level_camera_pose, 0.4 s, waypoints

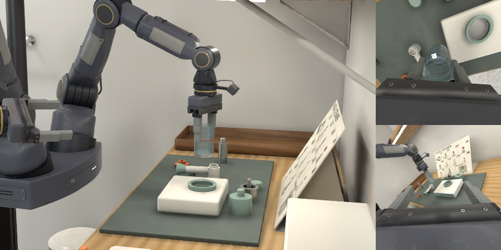R -286 264 1298, 88 7 46, 40 41 -82, 110. L 53 375 1626, 0 100 0, -57 0 -82, 58. Base. Camera 1343, 0 21 98, 100 -1 0
R428566574588507546540541418110 L513594656500600500443500418058 B500500500

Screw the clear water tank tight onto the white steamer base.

R428566575588507546540541418110 L512598630500600500436499423054
